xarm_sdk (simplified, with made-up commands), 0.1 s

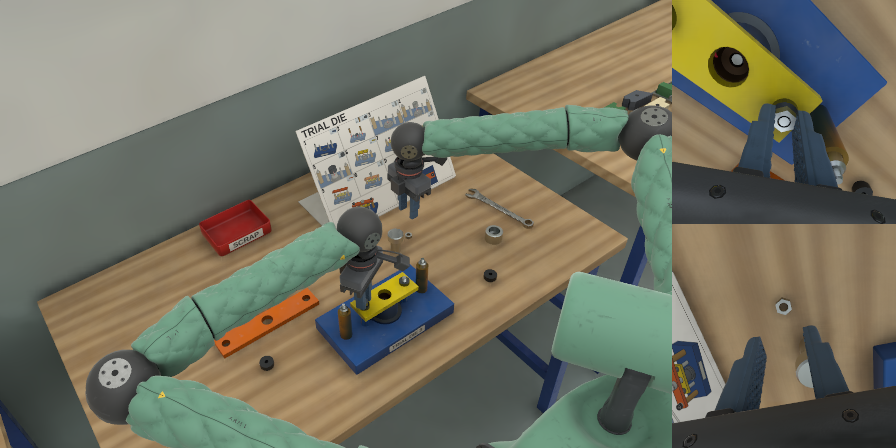R 821 -116 98, 0 0 -100, -98 -18 0, 32. L 596 122 116, 0 0 -100, -61 79 0, 16. Base. Camera -199 480 1147, 68 -27 -68, -42 -91 -7
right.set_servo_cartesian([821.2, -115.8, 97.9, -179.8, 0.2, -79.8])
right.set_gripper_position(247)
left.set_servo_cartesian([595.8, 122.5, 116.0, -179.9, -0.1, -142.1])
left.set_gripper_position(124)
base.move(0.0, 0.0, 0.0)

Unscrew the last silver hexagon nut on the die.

right.set_servo_cartesian([821.1, -115.6, 98.0, -179.8, 0.2, -79.8])
left.set_servo_cartesian([595.7, 121.5, 116.4, -179.9, -0.1, -114.6])
left.set_gripper_position(0)
